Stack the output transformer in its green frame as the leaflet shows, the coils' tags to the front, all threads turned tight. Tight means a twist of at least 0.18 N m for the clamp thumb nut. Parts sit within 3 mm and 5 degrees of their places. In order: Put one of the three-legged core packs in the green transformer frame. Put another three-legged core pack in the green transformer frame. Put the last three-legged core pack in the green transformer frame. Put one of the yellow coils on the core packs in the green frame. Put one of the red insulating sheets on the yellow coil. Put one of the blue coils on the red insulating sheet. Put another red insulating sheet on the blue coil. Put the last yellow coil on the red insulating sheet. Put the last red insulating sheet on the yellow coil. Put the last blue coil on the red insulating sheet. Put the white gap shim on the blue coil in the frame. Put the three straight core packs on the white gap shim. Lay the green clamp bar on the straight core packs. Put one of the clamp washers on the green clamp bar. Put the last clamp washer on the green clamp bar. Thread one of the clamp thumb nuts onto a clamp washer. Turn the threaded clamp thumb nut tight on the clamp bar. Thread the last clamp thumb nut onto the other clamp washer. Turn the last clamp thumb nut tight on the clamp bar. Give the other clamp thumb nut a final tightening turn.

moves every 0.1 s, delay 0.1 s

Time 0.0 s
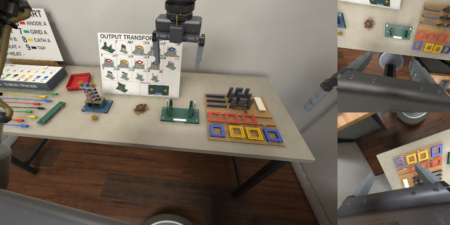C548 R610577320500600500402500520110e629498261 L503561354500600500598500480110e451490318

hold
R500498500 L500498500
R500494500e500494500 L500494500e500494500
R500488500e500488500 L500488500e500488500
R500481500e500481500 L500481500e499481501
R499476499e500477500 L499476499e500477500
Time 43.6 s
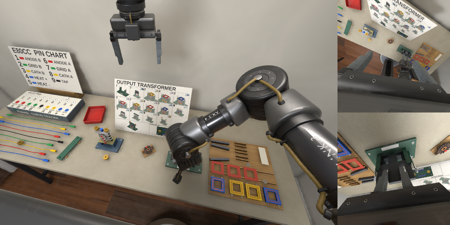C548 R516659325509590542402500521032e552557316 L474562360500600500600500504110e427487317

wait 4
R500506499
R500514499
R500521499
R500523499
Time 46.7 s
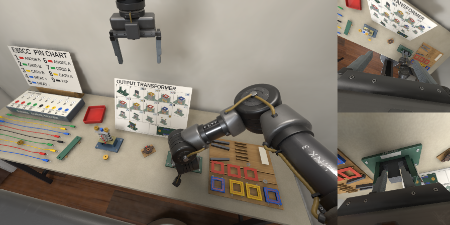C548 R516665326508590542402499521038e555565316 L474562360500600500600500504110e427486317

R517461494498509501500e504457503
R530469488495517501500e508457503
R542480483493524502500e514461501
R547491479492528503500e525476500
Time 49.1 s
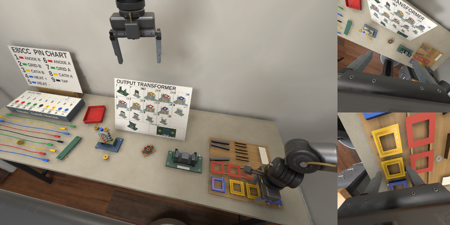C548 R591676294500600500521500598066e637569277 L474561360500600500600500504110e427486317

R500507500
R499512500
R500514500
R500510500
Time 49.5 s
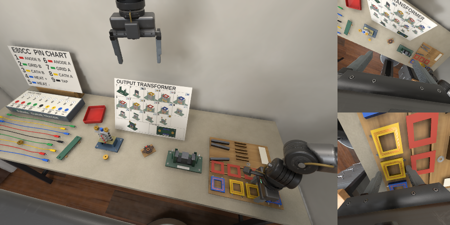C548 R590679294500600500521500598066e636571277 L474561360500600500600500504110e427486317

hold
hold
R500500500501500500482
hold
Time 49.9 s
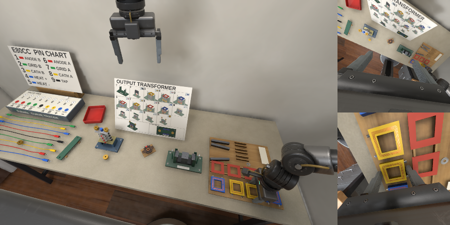C548 R590681294500600500521500598066e636572277 L474561360500600500600500504110e427486317

hold
hold
hold
hold
R495484502500506500500
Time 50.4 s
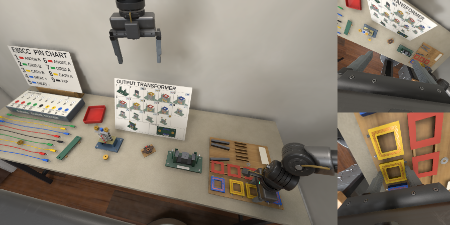C548 R590681294500600500521500598059e636572277 L474561360500600500600500504110e427486317

R489470505500513500500
R478461510500525500500
R470463514499535500500e480479528
R465467517499542499500
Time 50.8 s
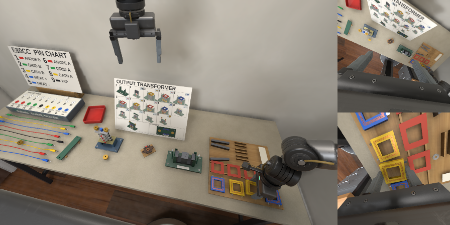C548 R585671296499600501542500591059e633566283 L474561360500600500600500504110e426486317

R463470518500545499500
R463474518500546500500
R462475517500546501500
R463477517500546500500
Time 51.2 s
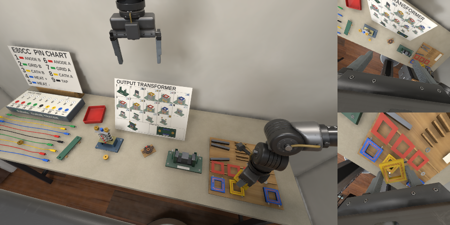C548 R572660303500600500585500553059e623561294 L474562360500600500600500504110e427486317

R463478517500545500500
R463480518500545500500e467488524
R462481518500546500500e464481524
R463483518500545500500e462478523
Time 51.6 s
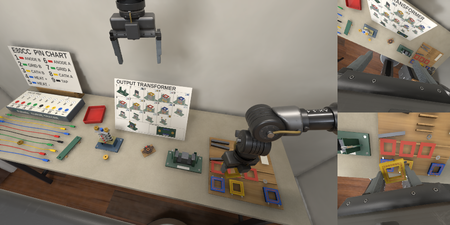C548 R557651310500600500600500496059e610556304 L474561360500600500600500504110e427486317

R463485517500545500500e463483520
R464489517500545500500e466492517
R463491517500545500500e465496514
R463495517500545500500e463493514
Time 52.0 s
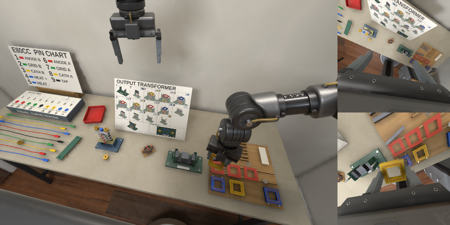C548 R543646317500600500580500440059e596551311 L474561360500600500600500504110e427486317

R463499518501545500500e463496513
R464505518501545500500e464506510
R464511517500545501500e465516509
R464520516500544501500
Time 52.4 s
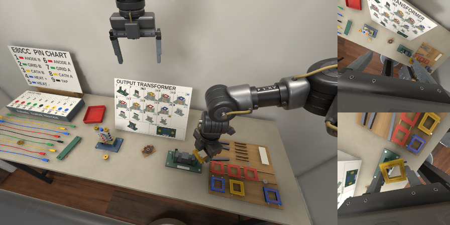C548 R529647324500600500532500405059e581553315 L474561360500600500600500504110e427486317

R467528516500541500500
R475535512501531500500
R484535507501519500500
R493524503501509500500
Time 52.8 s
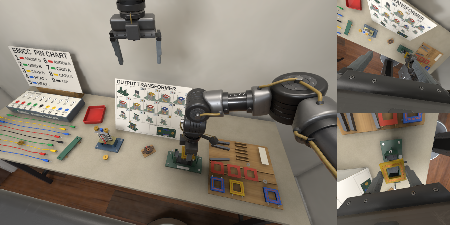C548 R518658329500600500485500401059e570565315 L474562360500600500600500504110e427487317

R498510500
R501501500
hold
R501500500500500500500
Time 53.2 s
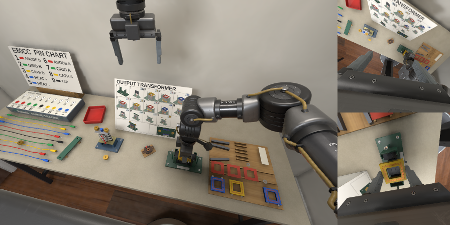C548 R516663329500600500480500402059e569568315 L474562360500600500600500504110e427487317

hold
hold
R501499500
hold
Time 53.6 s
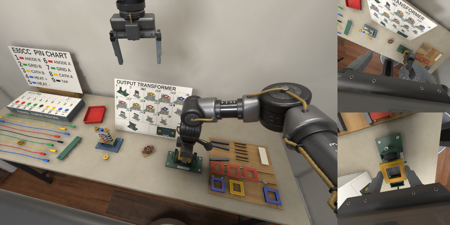C548 R517663329500600500480500402059e569568315 L474562360500600500600500504110e427487317

hold
hold
R500501500499500500500
R500503500
R500504500
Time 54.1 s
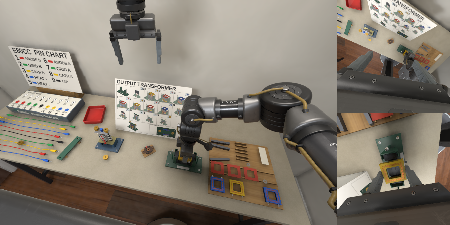C548 R517663330500600500480500402059e569568315 L474562360500600500600500504110e427487317

R500505500
hold
hold
hold
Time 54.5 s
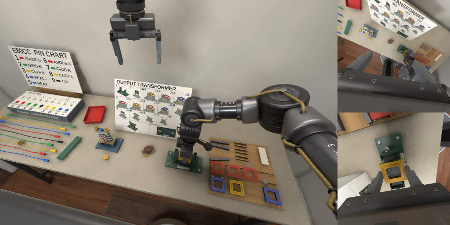C548 R517665330500600499480500402059e569569315 L474562360500600500600500504110e427487317

R500507499
R500514499
R500520499
R500521500
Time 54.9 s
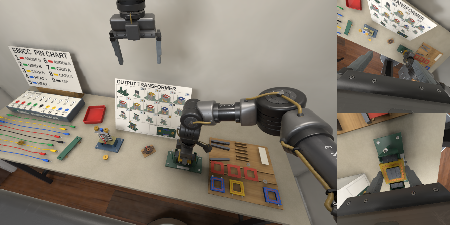C548 R517669329500600499480499402059e568572314 L474562360500600500600500504110e427487317

R500521500
R500517500500500500510
R500510500500500500506
R500504500
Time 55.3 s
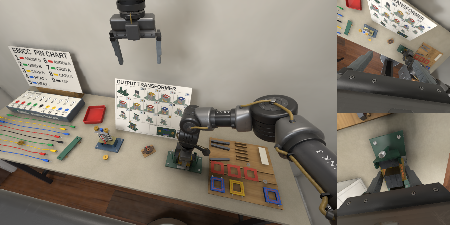C548 R517676329500600499480499402059e567577313 L474562360500600500600500504110e427487317

hold
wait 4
R500499499
hold
hold
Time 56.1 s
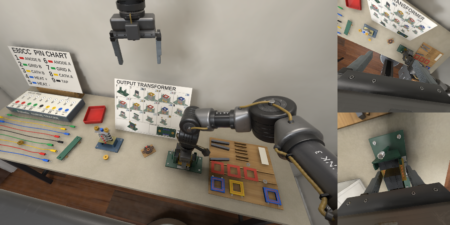C548 R517676329500600499480499402065e567577313 L474562360500600500600500504110e427487317

hold
R501489500e502490503
R505478499e507482505
R519476496
R534483492
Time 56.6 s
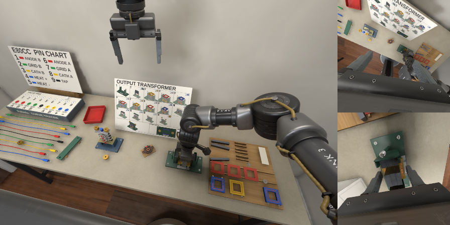C548 R518670329500600500480500402065e570571314 L474561360500600500600500504110e427486317

R550491489
R558497488
R562503487e557495485
R562506487500500500500
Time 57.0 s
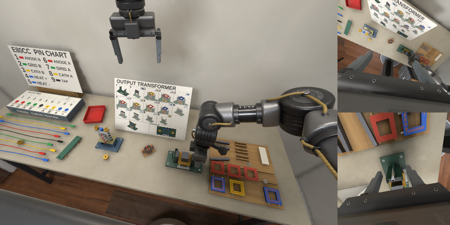C548 R537667325500600500480500402065e590569311 L474561360500600500600500504110e427486317

R562508487
R560510487
R560511487
R556511487e543499473
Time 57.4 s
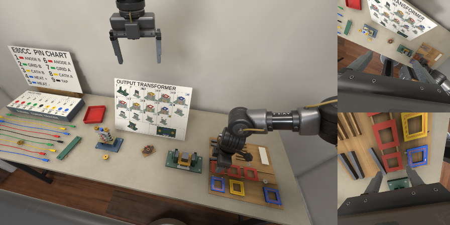C548 R560671320500600500480500402065e611569301 L474561360500600500600500504110e427486317

R543509490
R527507494
R511504498
R504502499
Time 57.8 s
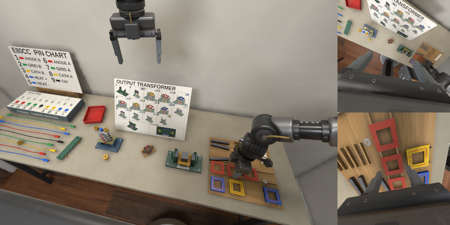C548 R575674317500600500480500402065e619569295 L474561360500600500600500504110e426486317

hold
R500500500
hold
R500502500
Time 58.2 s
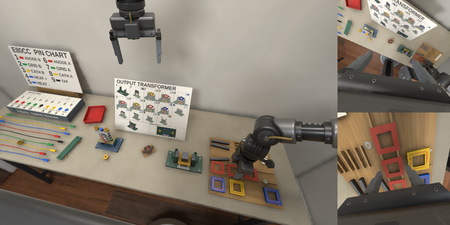C548 R576674317500600500480500402065e620569295 L474561360500600500600500504110e427486317

R500505500
R500510500501500500500
R500514501
R500514500
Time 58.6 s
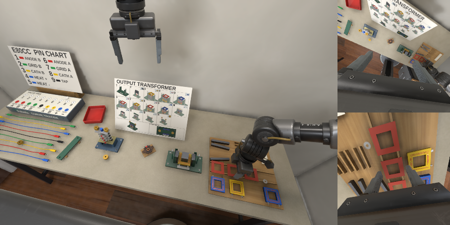C548 R576677317500600500480500402065e619572294 L474561360500600500600500504110e427486317

hold
R500502500
R499500500
R499500500500500500489
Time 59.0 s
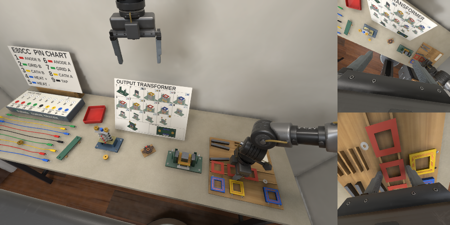C548 R576680317500600500480500402065e619573294 L474561360500600500600500504110e427486317

hold
hold
hold
hold
R500500500500500500493
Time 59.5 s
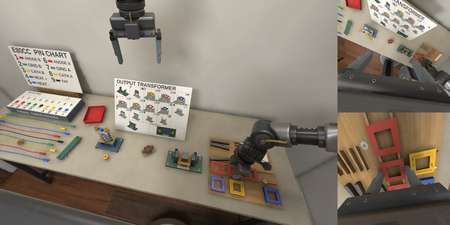C548 R576680317500600500480500402059e619573294 L474561360500600500600500504110e427486317

R500500500500500500504
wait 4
R498491500
R494482501
R484472503
R473467505e485479516
R459463509e474477523
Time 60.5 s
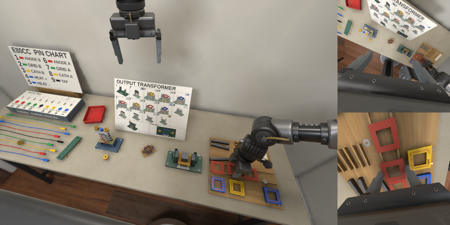C548 R572673317500600501480501402059e617568297 L474561360500600500600500504110e426486317

R450462511e464478527
R442463512e457479528
R439465513e449479528
R438470513e446483525
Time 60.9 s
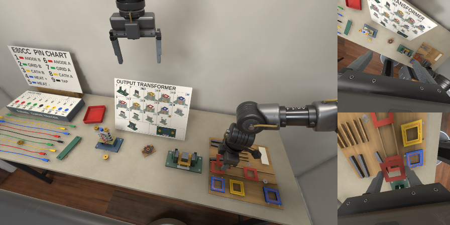C548 R553658322500600501480501402059e601559308 L474561360500600500600500504110e427486317

R439477512e445488521
R441487512e446495517
R444497512e447501513
R454510510e455510508
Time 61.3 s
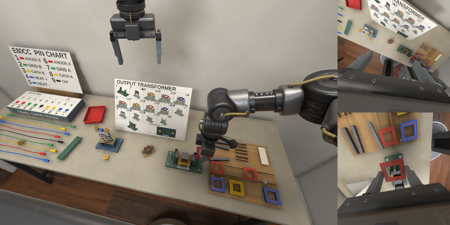C548 R530651327500600500480500402059e580557315 L474562360500600500600500504110e427487317

R465520508e464516504
R479531504e475523501
R490533502
R497523501
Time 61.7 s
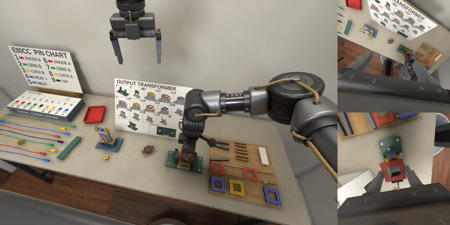C548 R517659329500600500480500402059e569564316 L474561360500600500600500504110e427486317

hold
R500501500
hold
hold
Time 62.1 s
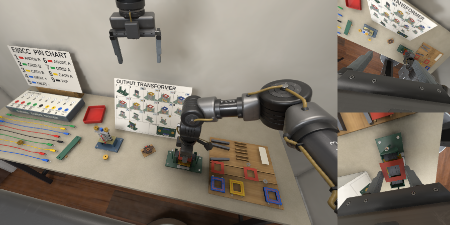C548 R517663330500600500480500402059e568566316 L474561360500600500600500504110e427486317

R500501500
R500502500
R500504500
R499504499
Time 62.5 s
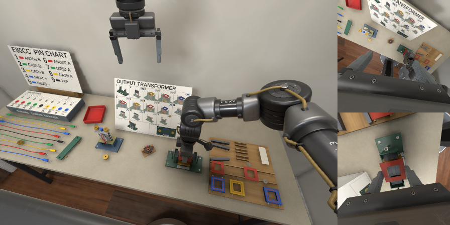C548 R517664330500600500480500402059e568566315 L474561360500600500600500504110e427486317

R500502499
hold
R501500501
R500500501
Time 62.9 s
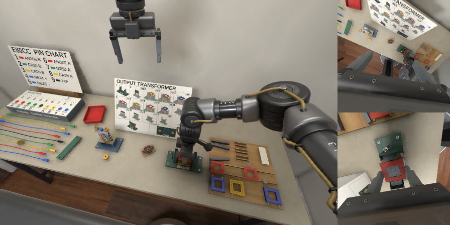C548 R517664329500600500480500402059e568567315 L474561360500600500600500504110e427486317

R499500500
hold
R499500499
R500500499
hold
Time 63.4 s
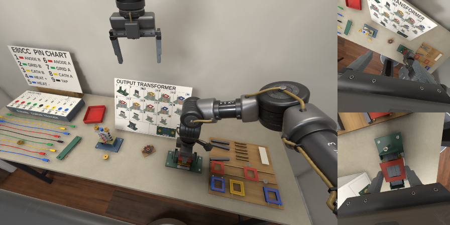C548 R516664329500600500480500402059e568567315 L474561360500600500600500504110e427486317

R501500500
R501501500
R500502500
hold
hold
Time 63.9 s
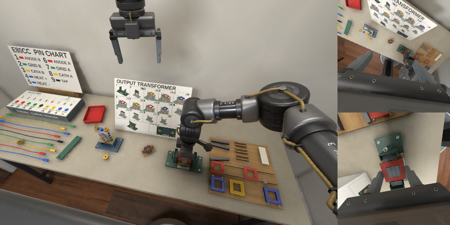C548 R516665329500600500480500402059e568567315 L474561360500600500600500504110e427486317

hold
R500508500
R500517500
R500523500
R500522500500501500510
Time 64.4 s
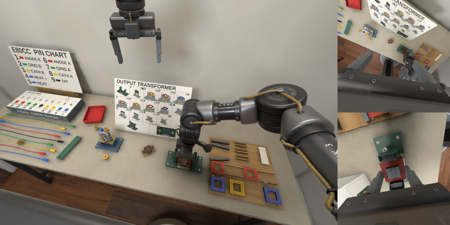C548 R516669330500600500480500402059e567571315 L474561360500600500600500504110e427486317

R500514500500500500507
hold
hold
hold
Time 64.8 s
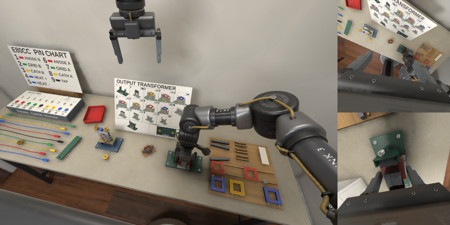C548 R516674329500600500480500402066e566574314 L474561360500600500600500504110e427486317

hold
R500487500
R501473499
R505460496e511469505
R512457490
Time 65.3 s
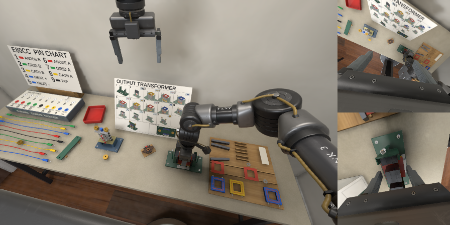C548 R517667329500600500480500402066e569568315 L474561360500600500600500504110e427486317

R523459482
R533466475
R541478470
R543493468499501500500
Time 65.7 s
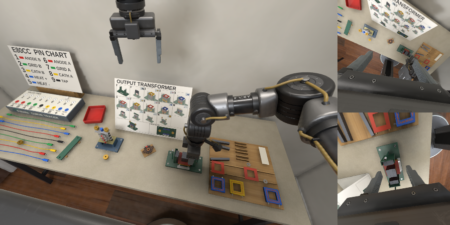C548 R526653322500600501480501402066e583558314 L474561360500600500600500504110e427486317

R543512467
R542528467
R541540468e537529482
R538546470e534533480
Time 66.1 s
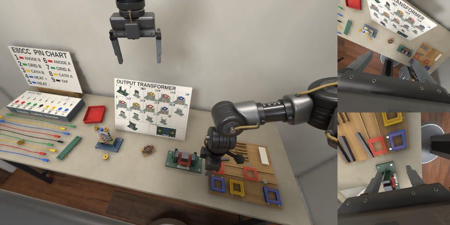C548 R542658310500600500479500402066e598565308 L474561360500600500600500504110e427486317

R529545477
R519540485
R508525493
hold
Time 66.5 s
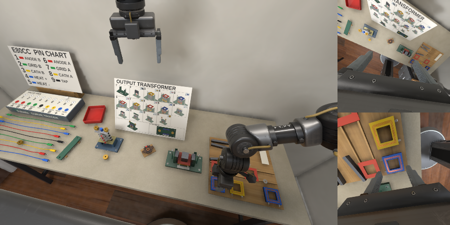C548 R552675302500600500479500402066e605576303 L474561360500600500600500504110e426486317

R500501500
hold
hold
R501503500
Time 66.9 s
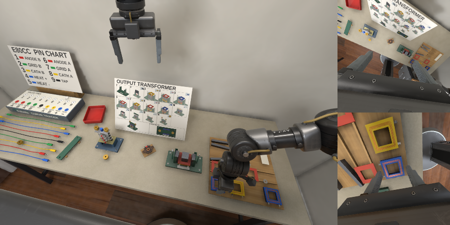C548 R553676301500600500479500402066e606577302 L474561360500600500600500504110e427486317

R501507501500499500500
R501512501
R500514501
R500510499
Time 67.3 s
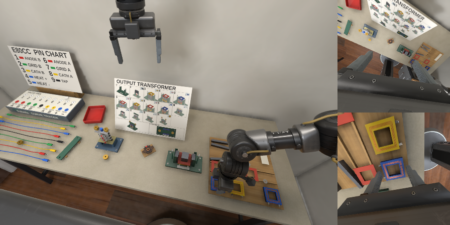C548 R553679302500600500480500402066e606579301 L474561360500600500600500504110e427486317

R500504500
hold
R500500500500500500482
hold
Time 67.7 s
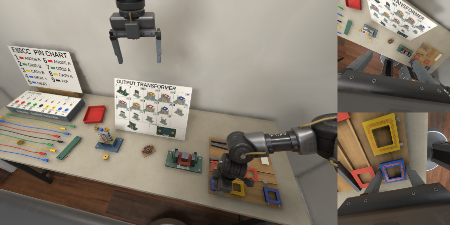C548 R553681302500600500480500402066e605580301 L474561360500600500600500504110e427486317

hold
hold
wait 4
R497489501501494500500
R494478504500486500500
